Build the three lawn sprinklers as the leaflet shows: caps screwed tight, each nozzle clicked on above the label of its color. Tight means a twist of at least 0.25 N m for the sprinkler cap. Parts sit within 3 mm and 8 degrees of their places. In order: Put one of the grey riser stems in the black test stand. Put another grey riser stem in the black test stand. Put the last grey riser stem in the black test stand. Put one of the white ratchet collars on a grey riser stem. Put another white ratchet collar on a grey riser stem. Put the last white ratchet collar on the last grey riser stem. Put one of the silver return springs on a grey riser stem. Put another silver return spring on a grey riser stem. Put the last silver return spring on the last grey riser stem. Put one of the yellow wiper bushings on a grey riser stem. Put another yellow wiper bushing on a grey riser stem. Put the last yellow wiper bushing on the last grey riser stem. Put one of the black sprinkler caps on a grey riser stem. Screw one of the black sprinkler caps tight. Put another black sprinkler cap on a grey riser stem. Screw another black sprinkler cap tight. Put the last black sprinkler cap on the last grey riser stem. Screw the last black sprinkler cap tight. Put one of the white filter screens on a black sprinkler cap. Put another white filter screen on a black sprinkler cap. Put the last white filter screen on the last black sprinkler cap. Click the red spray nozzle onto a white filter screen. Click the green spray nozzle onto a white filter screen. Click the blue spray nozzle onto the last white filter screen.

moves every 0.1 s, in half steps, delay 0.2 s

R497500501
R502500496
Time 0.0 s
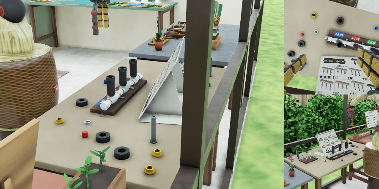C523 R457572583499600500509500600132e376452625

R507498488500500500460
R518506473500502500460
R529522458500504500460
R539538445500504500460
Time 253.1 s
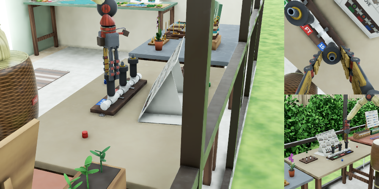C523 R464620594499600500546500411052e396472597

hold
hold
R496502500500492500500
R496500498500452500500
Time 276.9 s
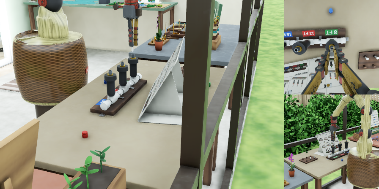C523 R487601654500600500536500593012e418461687

hold
R499500502
hold
hold
R497502501
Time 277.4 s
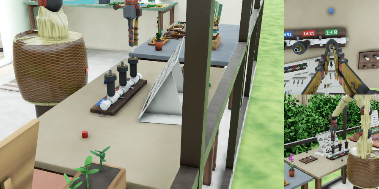C523 R487601655499600500536500593012e418461688

hold
R497502501
R500512500
R500520500
R500522500
R497516501
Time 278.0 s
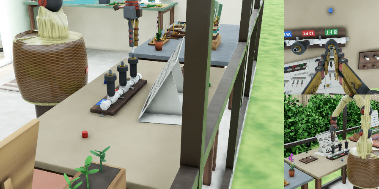C523 R487603655499600500536500593012e419462687

R497512501
R497512501
R498514499
R498518499
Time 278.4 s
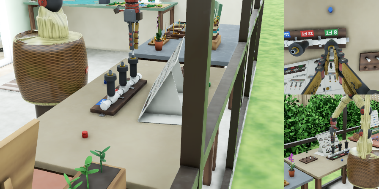C523 R487606655499600500536500593012e421463686

R497520501
R497520501
R497518501
R497516501
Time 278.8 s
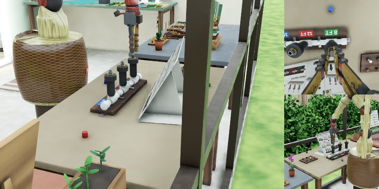C523 R487610655499600500536500593012e423465685

R497510501
hold
hold
hold
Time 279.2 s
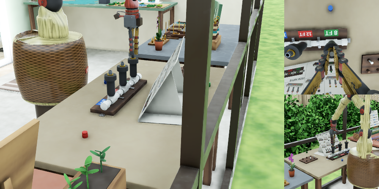C523 R487612655499600500536500593012e424465685

R498500499500500500515
hold
hold
hold
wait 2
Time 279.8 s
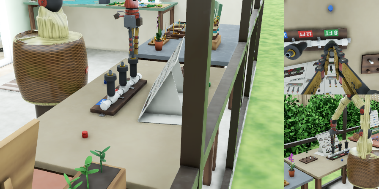C523 R487612655499600500536500593020e424465685

hold
R497502501
hold
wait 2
R499486502
